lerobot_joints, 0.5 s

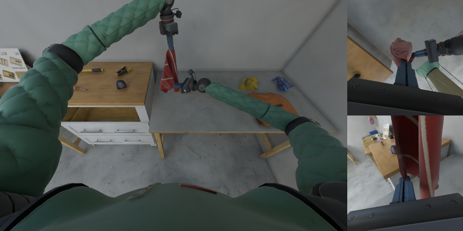R joints 49 43 -65 109 75 -24 -14, 786 -6 1035, 41 85 -33, 90 -44 -1, 2. L joints 85 24 -70 86 88 -102 4, 861 14 1248, -2 -11 -99, -83 -54 8, 2. Torso joints 802. Base. Head 0 53. Camera 142 -2 1552, 60 0 -80, 0 -100 0
{"right_j1.pos": 49.4, "right_j2.pos": 43.2, "right_j3.pos": -65.0, "right_j4.pos": 109.0, "right_j5.pos": 74.6, "right_j6.pos": -24.0, "right_j7.pos": -14.0, "right_grip.pos": 2, "left_j1.pos": 84.9, "left_j2.pos": 24.3, "left_j3.pos": -70.0, "left_j4.pos": 85.8, "left_j5.pos": 87.8, "left_j6.pos": -102.0, "left_j7.pos": 4.0, "left_grip.pos": 2, "t1.pos": 802.2, "forward.pos": 0.0, "left.pos": 0.0, "turn_left.pos": 0.0, "pan.pos": 0.0, "tilt.pos": 52.7}

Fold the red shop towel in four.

{"right_j1.pos": 39.1, "right_j2.pos": 39.6, "right_j3.pos": -54.9, "right_j4.pos": 120.7, "right_j5.pos": 35.1, "right_j6.pos": -46.4, "right_j7.pos": 22.8, "right_grip.pos": 0, "left_j1.pos": 84.3, "left_j2.pos": 25.1, "left_j3.pos": -70.8, "left_j4.pos": 87.7, "left_j5.pos": 86.5, "left_j6.pos": -102.4, "left_j7.pos": 15.9, "left_grip.pos": 0, "t1.pos": 801.9, "forward.pos": 0.0, "left.pos": -0.1, "turn_left.pos": 0.0, "pan.pos": -0.1, "tilt.pos": 52.6}
